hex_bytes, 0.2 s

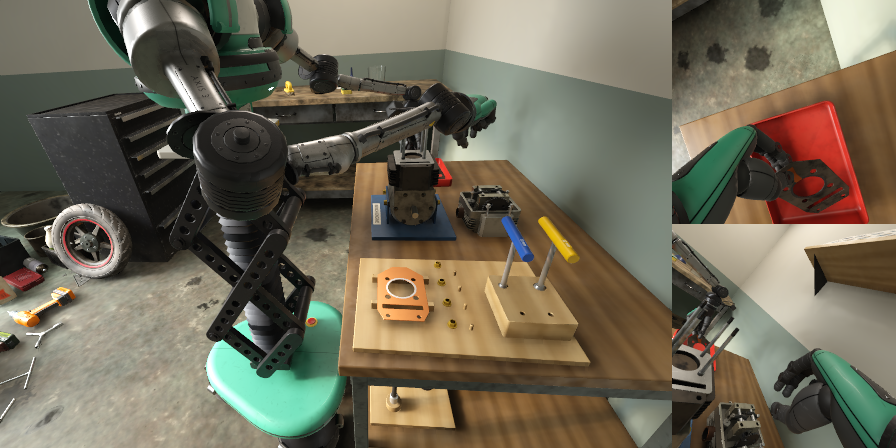R 272 207 688, 38 81 45, 47 -59 66, 13, tips 15 33 125, 23 61 126, 6 60 125, -10 40 66, -22 39 59. L 294 408 1170, 18 68 -71, 19 -74 -65, 0, tips 15 -43 124, 23 -52 126, 7 -53 125, -10 -42 56, -22 -42 51. Base. Camera 1242, -3 51 86, 100 6 0

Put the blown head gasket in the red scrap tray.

800800800800800800DD08008008008008008008008008008008008008008008007F77698529A28377F1FFF800800800800800800800800800800800800800800800800800800
